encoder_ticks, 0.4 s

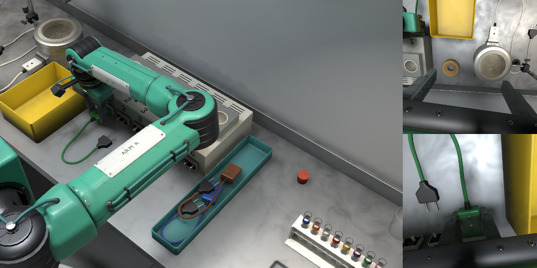R joints 92 1 -97 96 -89 83 -91, 469 127 855, 0 -1 -100, -9 100 -1, 34. L joints 117 58 -90 102 -71 109 -133, 531 342 1119, 0 0 -100, 0 100 0, 110. Torso joints 543. Camera -23 -751 1869, 47 47 -75, 71 -70 2
3090,2065,942,3138,1030,2994,1011,34,3378,2711,1019,3206,1239,3285,530,110,543

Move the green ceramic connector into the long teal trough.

3092,2066,942,3191,1028,2994,1062,0,3378,2711,1019,3206,1240,3285,530,110,543
